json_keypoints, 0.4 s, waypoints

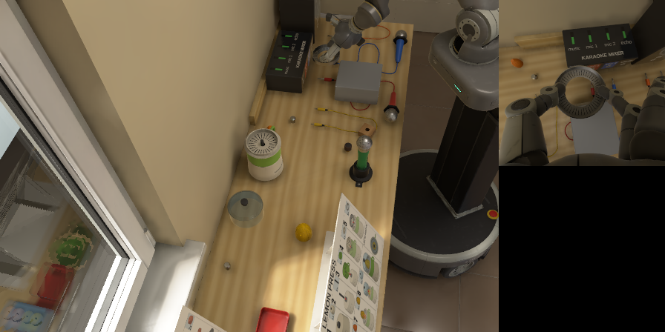R 354 -403 228, 38 -43 -82, -72 -69 2, 59, tips 0 -42 175, 30 123 159, 0 39 178, -30 125 157. Base. Camera 998 915 1595, -11 -56 -82, -93 34 -11
{"arm": {"points": [308.6, -351.7, 326.6, 382.7, -375.7, 227.3, 326.1, -429.9, 229.1], "thumb": [0.0, -42.4, 175.4], "index": [30.3, 122.7, 158.9], "middle": [0.0, 39.4, 178.1], "ring": [-30.3, 125.0, 156.6]}, "base": [0.0, 0.0, 0.000]}

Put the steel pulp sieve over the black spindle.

{"arm": {"points": [383.5, -303.4, 335.6, 475.6, -296.0, 235.6, 397.4, -398.1, 238.8], "thumb": [0.0, -60.9, 175.9], "index": [30.3, 125.1, 156.5], "middle": [0.0, 71.0, 177.1], "ring": [-30.3, 125.2, 157.1]}}
